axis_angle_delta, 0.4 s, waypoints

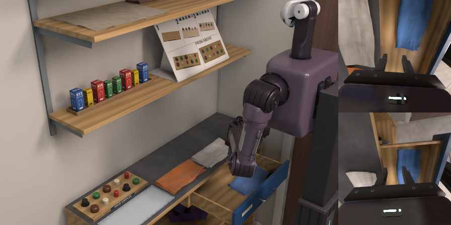R 346 -255 867, 14 0 -99, -99 -3 -14, 41. L 339 -59 867, 14 1 -99, -99 -3 -14, 41. Base. Camera -543 1366 1966, 60 -66 -45, -74 -67 -1

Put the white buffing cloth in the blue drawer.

right position: 14.3 3.9 0.8; rotation: -0.03 1.00 -0.02 4.5
left position: 14.3 4.6 0.8; rotation: -0.03 1.00 0.00 4.2
base: 0.0 0.0 0.0
